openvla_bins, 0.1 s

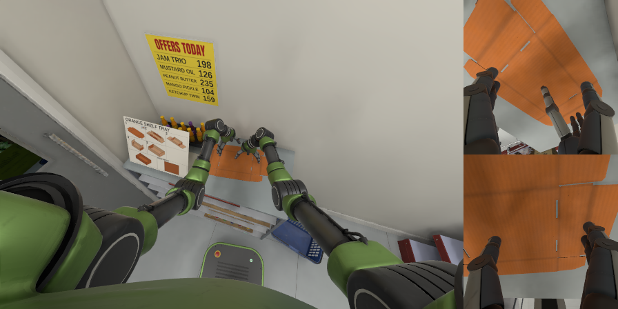R 100 27 982, 1 58 81, 99 13 -10, 126, tips 0 -75 146, 12 74 147, -12 74 147. L -16 -44 964, 4 56 83, 85 -46 27, 126, tips 0 75 145, 12 -74 147, -12 -74 147. Base. Camera 862, 0 -58 -82

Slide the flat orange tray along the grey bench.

128 131 133 128 128 128 255 128 128 128 128 128 128 128 128 128 128 128 128 128 128 128 255 128 128 128 128 128 128 128 128 128 128 128 128
